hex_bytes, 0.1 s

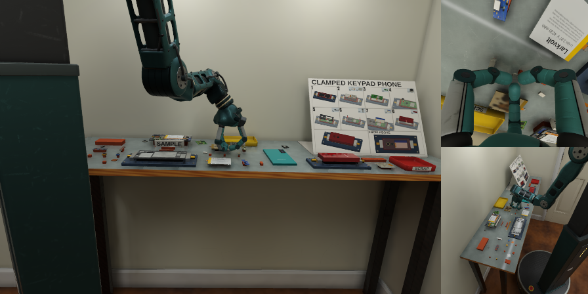R 31 277 922, 0 100 0, -100 0 5, 9, tips 0 -13 136, 13 7 136, -8 5 133. Base. Camera 296, 1 28 96, 100 -3 0

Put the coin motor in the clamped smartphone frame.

80480B8007FE80B8B9FFF800800800800800800800800800800800800
